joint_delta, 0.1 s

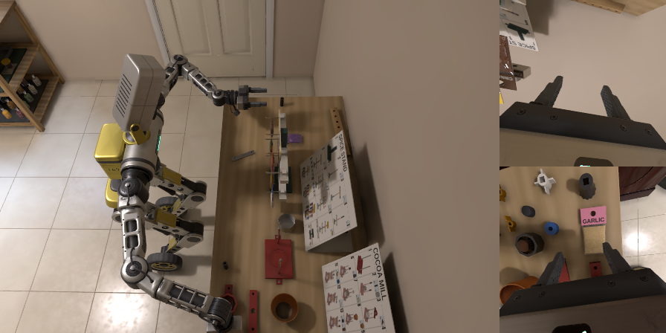R joints 94 82 -98 62 80 -79 -110, 392 -679 81, 6 -25 -97, -100 -4 -6, 72. L joints 52 76 -63 127 -18 -47 95, 537 293 230, 100 -4 2, 4 100 0, 72. Torso joints 281. Base. Camera 509 -838 1402, -3 54 -84, 100 0 -4

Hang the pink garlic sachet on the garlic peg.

R471503488487498504546500 B500500500
